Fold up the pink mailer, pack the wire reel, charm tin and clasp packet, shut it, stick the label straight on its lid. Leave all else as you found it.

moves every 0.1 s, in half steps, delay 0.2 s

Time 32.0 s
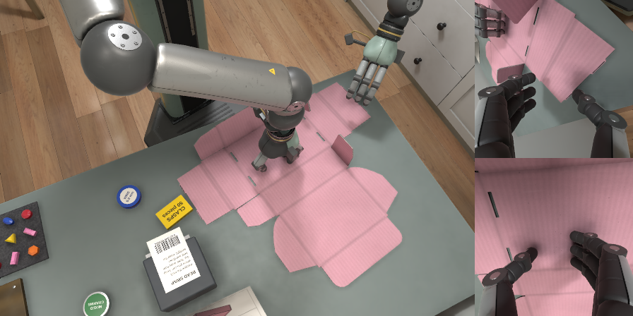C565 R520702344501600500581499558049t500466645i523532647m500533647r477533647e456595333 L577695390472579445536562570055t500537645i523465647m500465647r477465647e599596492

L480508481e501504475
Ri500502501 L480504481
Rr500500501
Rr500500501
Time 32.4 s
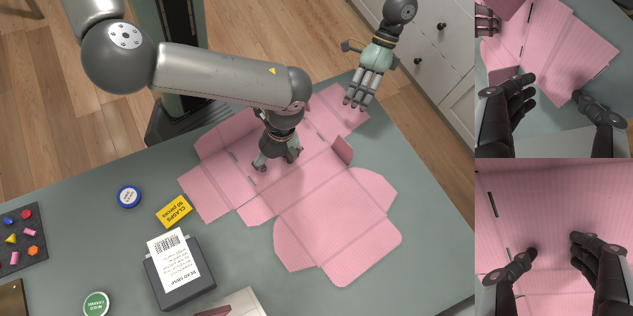C565 R520703344501600499581500558051t500465645i523531646m500533646r477533646e456595333 L576698388473580446536561571056t500539645i523465647m500465647r477465647e599597488

Ri500503501 Lt500497501
Ri500504501m500502501 Lt500496501
L485502492
Ri500505501r500501500 L485492492t500495501
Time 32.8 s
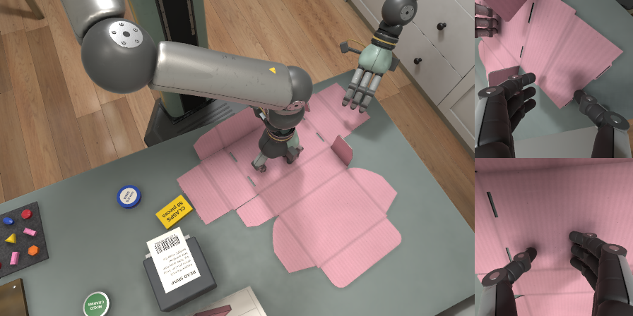C565 R520702344501600499581500558052t500464645i523531646m500534646r477533647e456595333 L575698388474580446537560571058t500540645i523465647m500465647r477465647e599597488

Rt500500501 L483480493t500494500
Ri500506501m500501501 L483470493t500491500
Rt500501500 L480464490t500489499
L476462487t500488499
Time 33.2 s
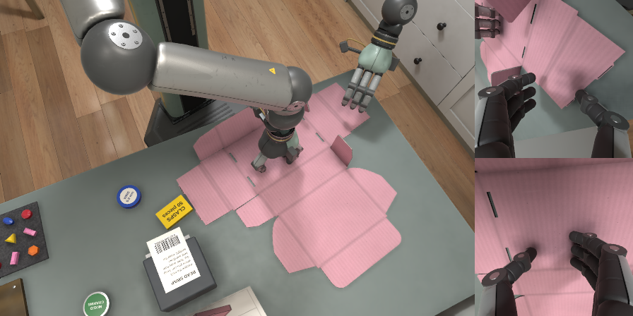C565 R520703343500600499581500558052t500464645i523531646m500534646r477533646e456595333 L574696387473580446537560571061t500543646i523465647m500465647r477465647e599596489

Ri500507501 L472464484t500487499
Ri500507502 L470468484t500486499
Ri500508502r500502501 L466472481
Rt500503501 L465478479t500486499
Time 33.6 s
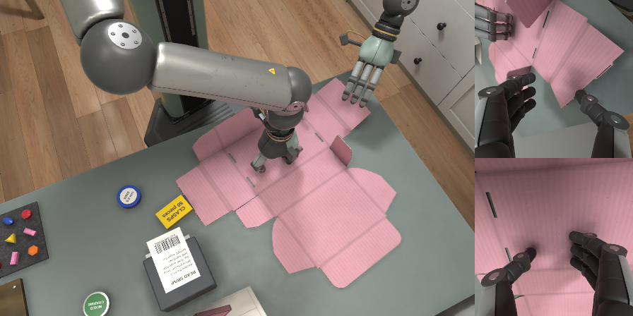C565 R519703343501600499581500559052t500464645i523531646m500533646r477532646e456595333 L572689386474580446537560571060t500542645i523465647m500465647r477465647e599594490

Ri500509502 L484486490t500488499
L514496511t500491499
Rt500503500m500501501 L533516522t500495499
L530546521t500498499
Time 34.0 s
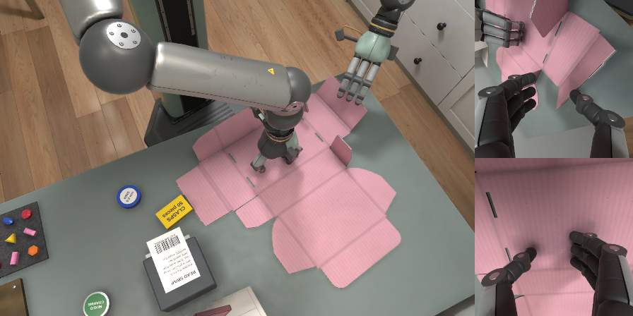C565 R519702343501600499581500559052t500464645i523532646m500534647r477533647e456595333 L568684384473580446537560571050t500532645i523465647m500465647r477465647e600592489

Ri500509502 L525566519t500501500
L521568516t500503500e498520487
Rm500500501 L506546508500500500500t500506501
L486518494t500507501
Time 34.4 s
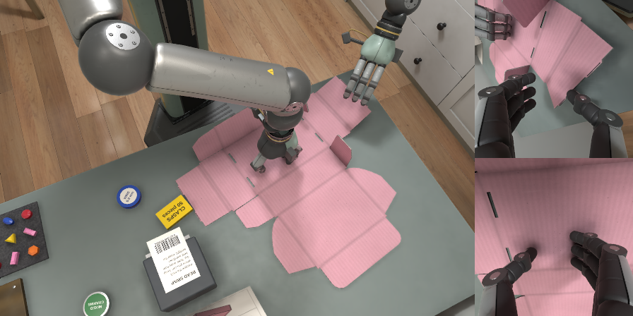C565 R519702343501600500581500559052t500465645i523532647m500534647r477533647e455595333 L575695389472579445536562570047t500529644i523465647m500465647r477465647e599596491

L478494491500502500500
Rt500503500i500510501m500499501 L482478491498504501500t500504500
L481464489493510503500
L476454487490516507500
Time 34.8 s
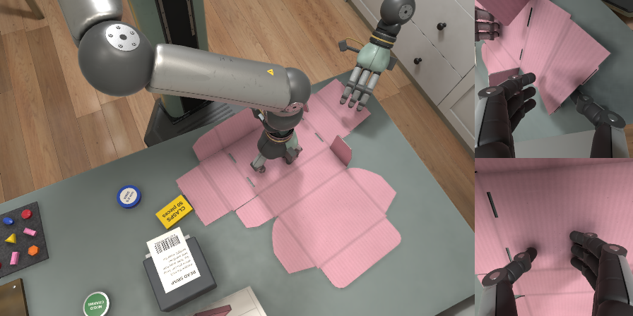C565 R519702343501600500581499559052t500465645i523532647m500534647r477533647e455595333 L574698389471578445536562570053t500535645i523465647m500465647r477465647e599597490

L467444483488520508500
Rr500501500 L460436477486522509500
Rm500499501 L451434473485524510500
Rt500504500r500501500 L444430467484524512500
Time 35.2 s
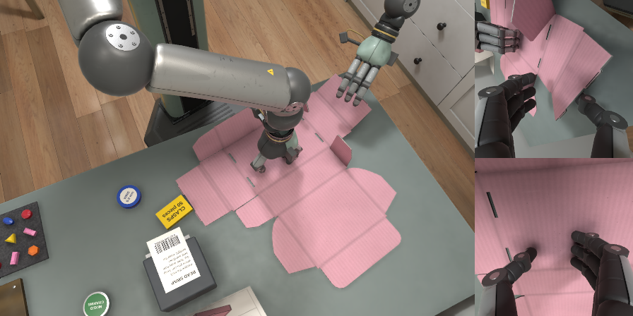C565 R519702343501600500581499558052t500464645i523535647m500534647r477533647e455595333 L567687386461572443541569559056t500538645i523465647m500465647r477465647e599594491

Ri500506502 L437434462486524511500e505488469
L431444458485524510500
L425460454485524510500
Ri500505501 L425476454485524510500t500498501
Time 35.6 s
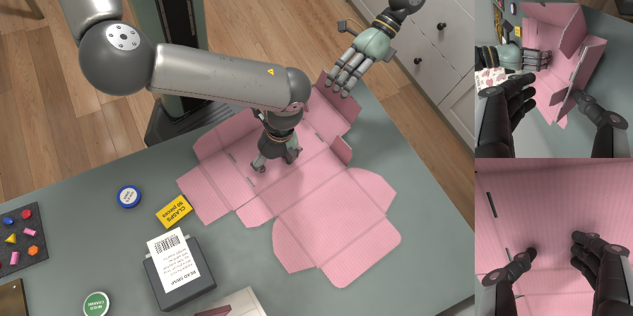C565 R519702343501600500581500558052t500464645i523535647m500534647r477533647e456595333 L557674380447563444544578545056t500538645i523465647m500465647r477465647e600592488

Rt500505499r500499500 L458470474491518504500
Rm500499500 L504454503502506495500
Ri500504501 L527454520510500484500t500498500
Rt500505500 L526464521515498480500
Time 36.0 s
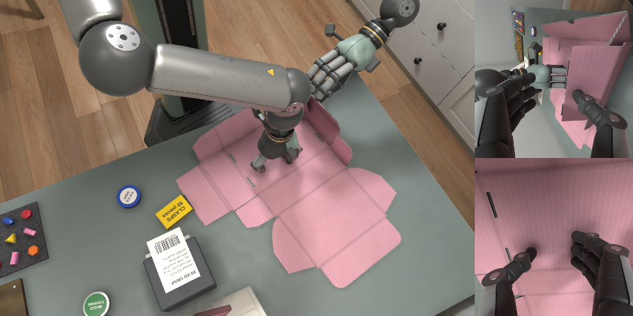C565 R519702343501600500581499559051t500464645i523535647m500533647r477534647e456595333 L543664371434555449547583529055t500537645i523465647m500465647r477465647e600591480

Rt500505500m500499501 L516478510510498484500t500500499
L505494502505500493500
Ri500504502
Ri500503501 L499500498t500501500
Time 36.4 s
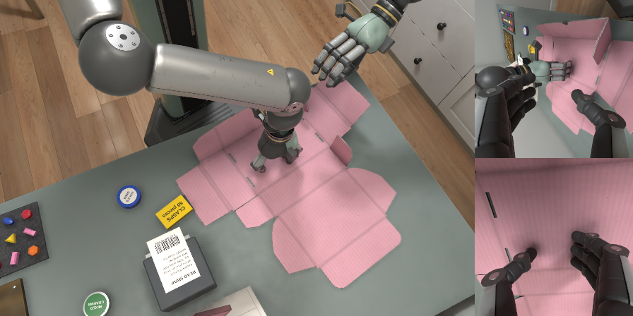C565 R519703343501600500581499558051t500465645i523534646m500533647r477533647e456595333 L548658375442566452556575536054t500536645i523465647m500465647r477465647e601586481

Rt500504500i500505501m500500501r500501500
R487494502t500503500i500506501m500502500r500502500 L487510491510500488500
R479452497500500500500t500502500r500503500e480464485 L473522482524500473500e499474416
R467420496506500490500t500498500i500501500m500502500r500502500 L465528477530500465500e491466389
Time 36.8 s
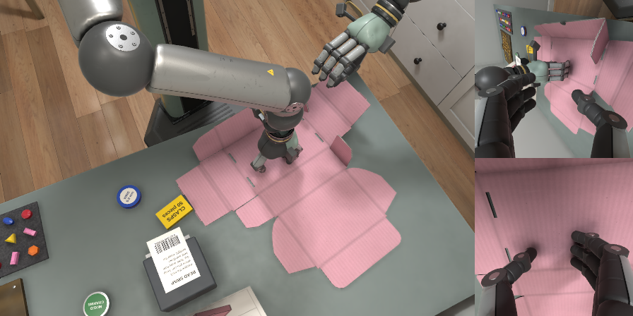C565 R520703343501600500581499558051t500465645i523534647m500533647r477533647e456595333 L548658375442567453556574536055t500537645i523465647m500465647r477465647e601586481

R448416503513500480500t500497500i500497499 L463526478530500465500
R436430511519502475500t500496500i500496499 L462528481526500467500
R434444514520502473500 L466532481525500470500
R431456522520500473500 L468540480524500471500
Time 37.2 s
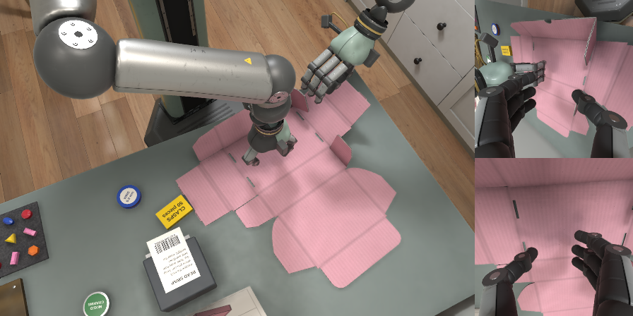C565 R511687344511599506581488558052t500465645i523538647m500535647r477535646e433585325 L542665370462588471572548550055t500537645i523465647m500465647r477465647e597579454

R427464529522500472500 L465550477524500471500
R418476537522500472500 L459562475524500471500
R413486545518500473500 L456572473521500470500e404518375
R411500550517500476500 L461586479516500474500e406536399
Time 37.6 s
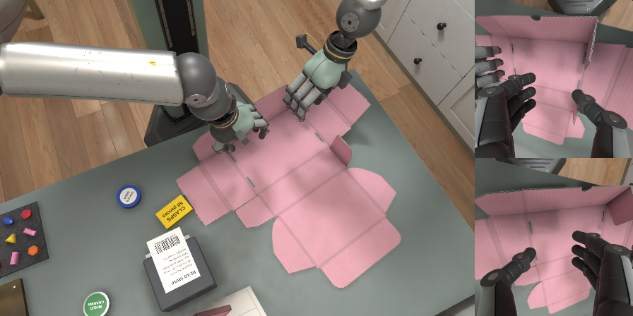C565 R496678349531593521576462553055t500463645i523536647m500535647r477535646e399587326 L535675365483598488580521556055t500537645i523465647m500465647r477465647e584579428

R412512552516500479500e380506556 L472596484511500481500e421552429
R425536543513500485500 L487594495505500491500e448558461
R446562531507500492500 L497582499501500497500e467552483
R468560520 L504564503e481542494
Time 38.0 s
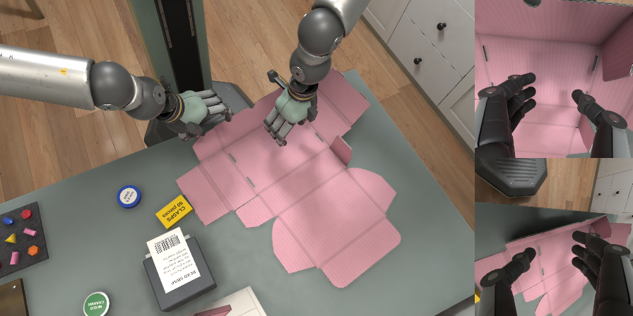C565 R476679359547583532567444548055t500463645i523536647m500535647r477535646e373588337 L528695361499600500582500558055t500537645i523465647m500465647r477465647e567588411

R490524507 L503538501
L504530505
L504530505
Lt500499501m500498501r500498501
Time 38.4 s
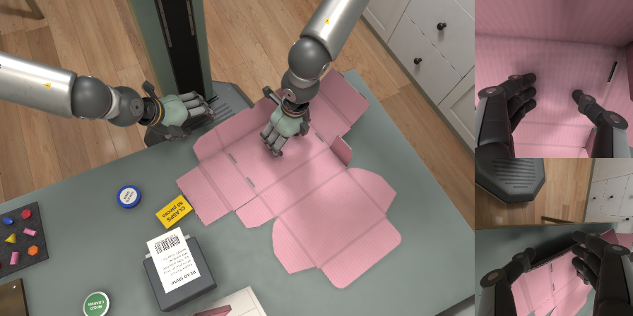C565 R470688363548581534566441547055t500463645i523536647m500535647r477535646e372591338 L528703360500600500582500558054t500538644i523466646m500466646r477466646e565592411

L504530505i500498501
hold
Li500497501m500497501r500497501
R504500498 Lt500498501
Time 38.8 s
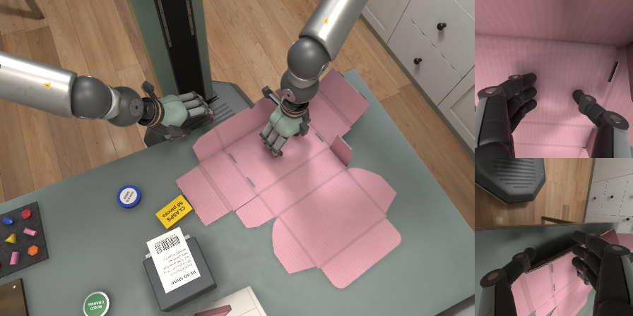C565 R470688362548581534566441547055t500463645i523536647m500535647r477535646e372591338 L528703360500600500582500558054t500538644i523466646m500466646r477466646e565592410

R505500497 Lr500496502
R506500499 Lt500498502i500497502m500496502
Li500496502
Lt500498502r500496502
Lr500496501
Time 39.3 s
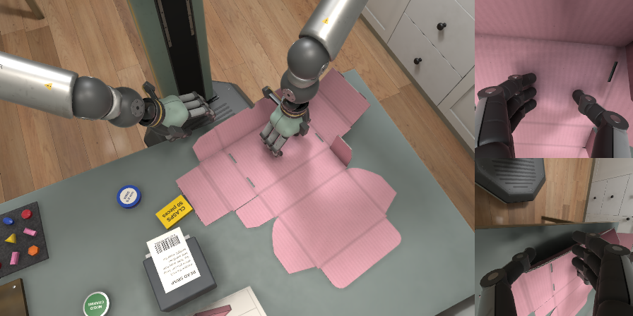C565 R471688362548581534566441547055t500463645i523536647m500535647r477535646e372591338 L528703360500600500582500558054t500538644i523466646m500466646r477466646e565592410

R505500496 Lt500498501m500496501r500496501
R517506476 L504526503
R534508455 L504520503i500496501r500495501
R546496449 L504518503m500496501
R550478456 Lm500496501
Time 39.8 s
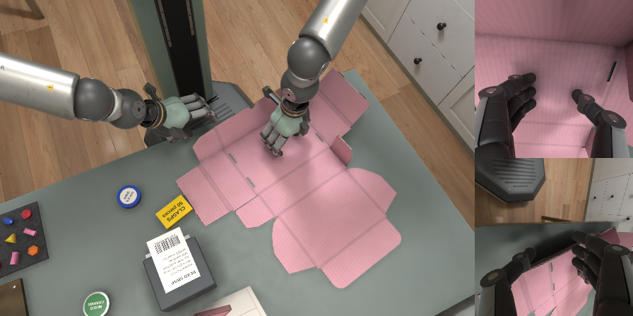C565 R473689359548581534566441547055t500463645i523536647m500535647r477535646e376592336 L528703361500600500582500558054t500537645i523465647m500465647r477465647e565592410

R556470473
R565472486 Lt500500501
R570480506t500501500 Lt500501500
R567488523e558502478
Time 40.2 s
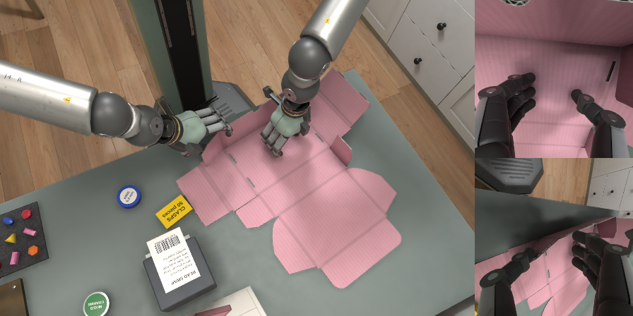C565 R485685351548581534566441546056t500462645i523536647m500535647r477535646e385592331 L528703361500600500582500558054t500536645i523464647m500464647r477464647e565592411

R557498539t500503500
R546506553
R529518564
R515524564t500503500
